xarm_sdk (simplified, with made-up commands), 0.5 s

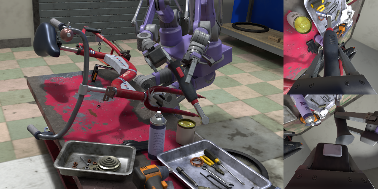R 538 516 333, 28 95 -13, -79 30 54, 62. L 486 602 270, 67 44 -60, 15 71 69, 53. Camera 1435 1598 815, -54 -74 -40, -82 57 6
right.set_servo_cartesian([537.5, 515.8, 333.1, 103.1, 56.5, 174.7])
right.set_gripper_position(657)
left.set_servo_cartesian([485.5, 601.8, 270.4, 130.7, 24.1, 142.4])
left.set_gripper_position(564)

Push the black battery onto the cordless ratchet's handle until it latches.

right.set_servo_cartesian([515.1, 512.8, 370.0, 103.3, 56.6, 174.8])
right.set_gripper_position(552)
left.set_servo_cartesian([484.5, 601.5, 272.3, 130.4, 24.1, 142.3])
left.set_gripper_position(463)
